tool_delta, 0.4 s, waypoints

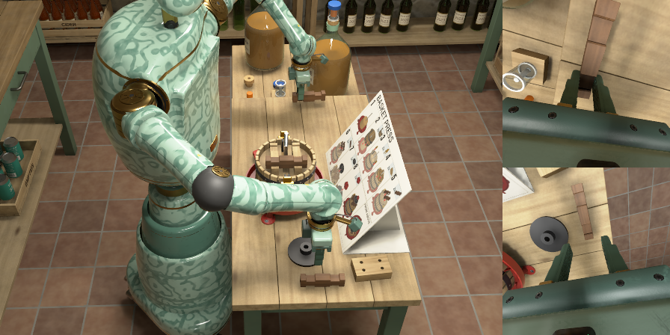R 155 1223 935, 0 100 1, 1 1 -100, 46. L 162 1318 1727, 0 100 0, 9 0 -100, 21. Base. Camera 1366, -1 70 71, 100 1 0

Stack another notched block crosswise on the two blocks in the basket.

R499499560499500499500 L478575453500500502479 B500500500
